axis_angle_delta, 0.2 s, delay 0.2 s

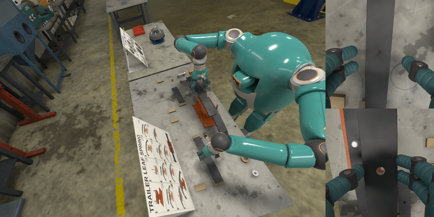R 388 -81 212, 6 16 -99, 99 -15 3, 38, tips 0 -27 145, 12 28 146, -12 28 146. L 526 232 76, 1 -21 -98, -99 10 -3, 58, tips 0 38 146, 12 -37 146, -12 -37 147. Base. Camera 748 468 864, -13 -63 -77, -91 38 -17

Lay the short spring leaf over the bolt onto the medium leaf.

right position: -0.3 0.4 0.1; rotation: 0.82 0.39 -0.42 0.1; gripper: 2.3; thumb: 0.0 3.3 -1.5; index: 0.0 -2.7 -0.9; middle: 0.0 -2.7 -0.9
left position: -0.1 0.0 0.0; gripper: 5.8; thumb: 0.0 0.0 0.0; index: 0.0 0.0 0.0; middle: 0.0 0.0 0.0
base: 0.0 0.0 0.0
